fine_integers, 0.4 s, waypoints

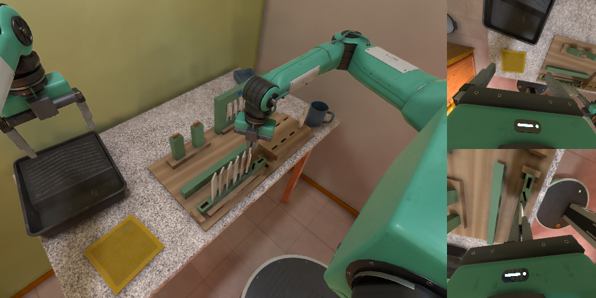R 472 -89 163, 0 -1 -100, -91 -43 0, 4. L 680 319 352, 0 0 -100, 0 -100 0, 110. Camera 201 340 701, 45 -50 -74, -72 -70 3
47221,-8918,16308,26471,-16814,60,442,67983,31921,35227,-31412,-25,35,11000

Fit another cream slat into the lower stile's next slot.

47314,-9047,16139,26470,-16817,61,42,67985,31893,35234,-31407,-22,17,11000
